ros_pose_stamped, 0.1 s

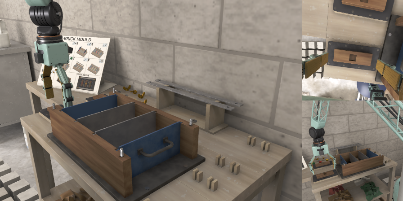R 632 346 69, -1 0 -100, -9 -100 0, 164. Base. Camera 163 -611 448, 68 65 -35, 69 -73 -2
pose: {position: {x: 0.6318, y: 0.3463, z: 0.0691}, orientation: {x: -0.999, y: 0.043, z: 0.004, w: 0.000}}
gripper: {position: 0.1636}
base: {forward: 0.0000, left: 0.0000, turn_left: 0.000}

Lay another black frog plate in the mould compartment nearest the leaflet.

pose: {position: {x: 0.6321, y: 0.3460, z: 0.0690}, orientation: {x: -0.999, y: 0.043, z: -0.001, w: 0.000}}
base: {forward: -0.0002, left: 0.0000, turn_left: 0.000}
